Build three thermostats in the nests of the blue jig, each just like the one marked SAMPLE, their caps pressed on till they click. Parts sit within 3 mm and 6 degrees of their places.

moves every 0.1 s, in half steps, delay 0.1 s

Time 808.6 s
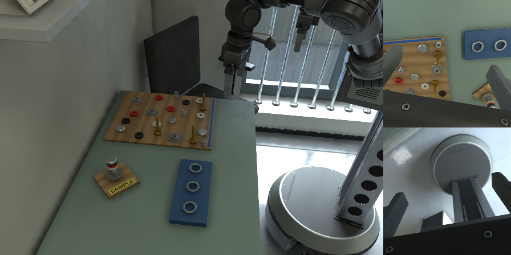C540 R601638543500600500542500591110e628553601 L530635465500600500458500409110e581559427

hold
B504500495
B513500481
L497500503 B524499462
R494502509 B535498446
L492504513 B542498438
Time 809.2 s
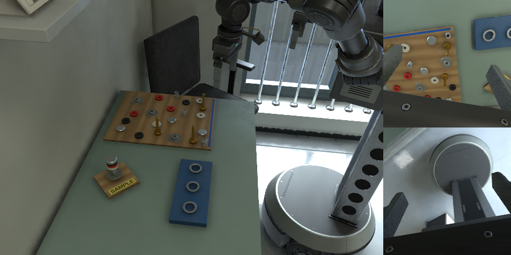C540 R595638557500600500553500585110e628553609 L515635488500600500447500415110e564559441

B544498436
B540498439
B534498447
B524499463
B512499483
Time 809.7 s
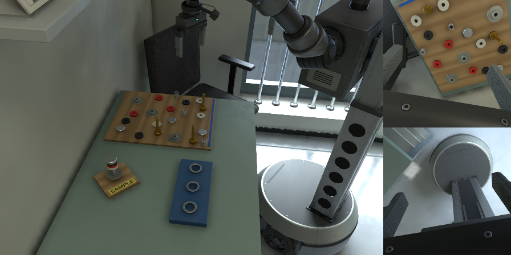C540 R587639582500600499568500574110e630553627 L496635529500600499433500426110e533559476

L503498492 B503500489
R503498490 L505496488 B499500478
L504496496 B499500459
B500500443
L500500514 B501500436
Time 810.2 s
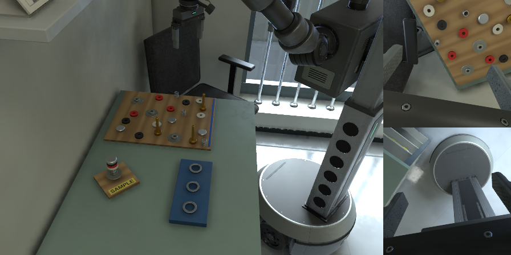C540 R593638589500600500576500564110e639553630 L496635548500600500424500435110e527559490

R501500508 B500500437
L501500498 B500500444
R502498493 B500500459
B500500478
L497502499
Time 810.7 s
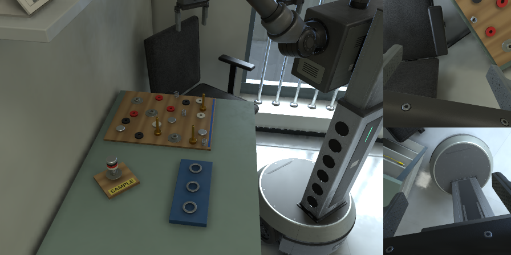C540 R602638598500600500585500552110e655553631 L500635573500600500415500448110e520559513

L496502495
L498500494
L501498497
hold
R501500502
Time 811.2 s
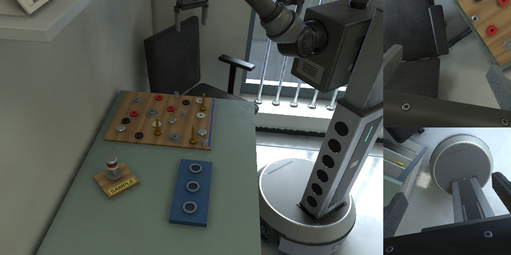C540 R601638598500600500585500552110e655553631 L499635572500600500415500447110e520559512

hold
hold
hold
hold
L502500499500500500460
L501498491500504500460
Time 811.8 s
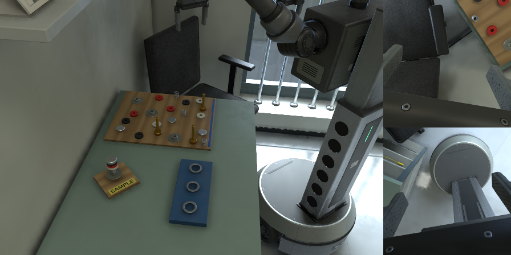C540 R601638598500600500585500552110e655553631 L499635572500600500415500447110e520559512

L500498477500510500460e509492479
L500506455500520500460e513492461
L503516439500528500460e511500443
L504524430500536500460e511502438
L502526431500538500465e511504438
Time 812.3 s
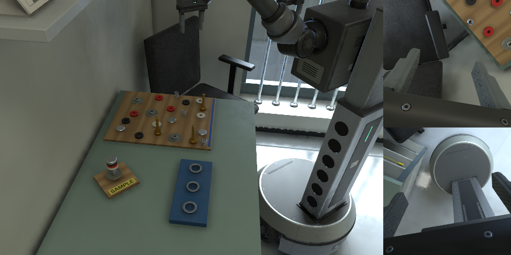C540 R601638598500600500585500552110e655553631 L500637562500600500408500461054e523559502

L501528434500540500500e508512441
L502528437500540500500
L502526442498540501500e507514450
L502526444498540501500e516502456
L501526446498540501500e514504458
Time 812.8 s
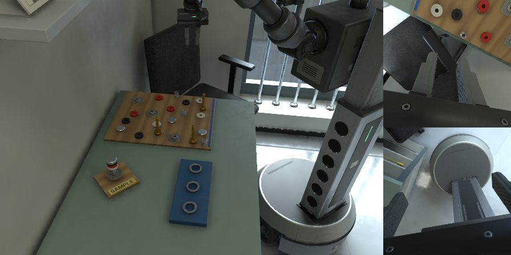C540 R601638598500600500585500552110e655553631 L500644545500600500400500498026e525562488

L502524448500540500500e509514456
L500524449500540500500
L500526449500540500500
L502526448500540500500
L503524450498540501500
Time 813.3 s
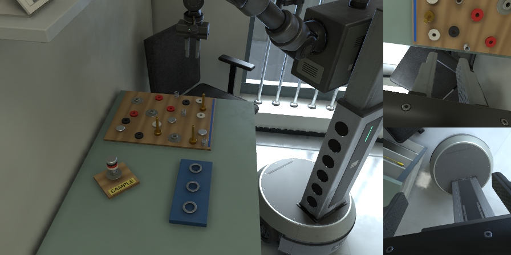C540 R601638598500600500585500552110e655553631 L500651532500600501405500532026e527567477

L503524452498540501500e518506468
L501524452498540501500e525494476
L501524451500540500500e526496471
L501524452500540500500
L501526451500540500500
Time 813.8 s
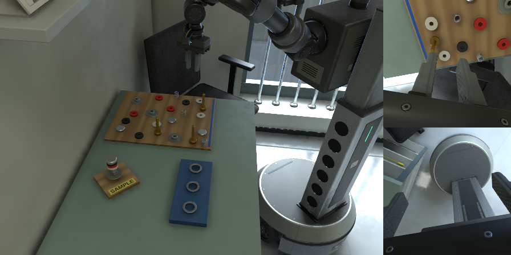C540 R601638598500600500585500552110e655553631 L501656522500600500419500559026e531568469

L501526452500540500500
L501526452500540500500
L501526452500540500500
L500528449498540501500
L500528449498540501500
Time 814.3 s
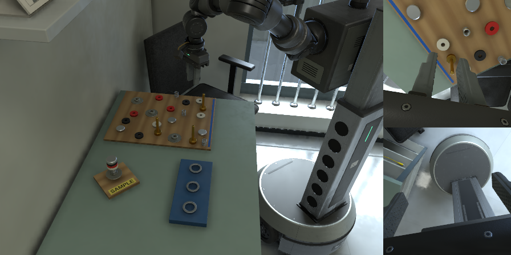C540 R601638598500600500585500552110e655553631 L501663510500600501444500583026e535572461

L502528448500540500500e517522466
L502530448500540500500e519524465
L501532446500542500500e517522470
L502534444498542501500
L502536442501540502500
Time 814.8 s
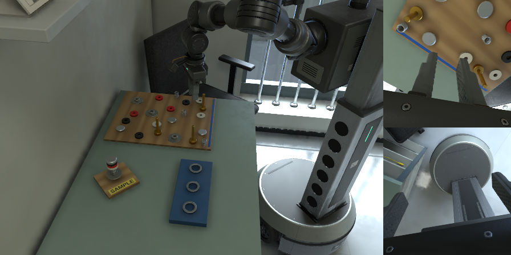C540 R601638598500600500585500552110e655553631 L501671497501600500476500597026e540577454

L502542442500540500500
L501544440500538500500
L501544444498534501500
L502538459499526503500
L502528476498518501500
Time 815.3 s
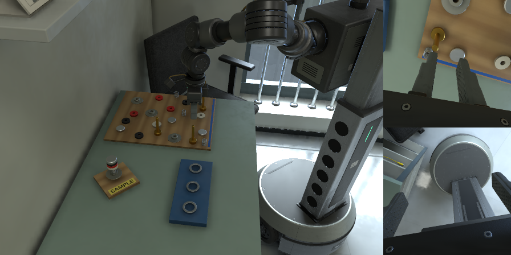C540 R601638598500600500585500552110e655553631 L502682482500600500509500600026e543581449

L503516490500508500500
L499506498
hold
L500498500
hold
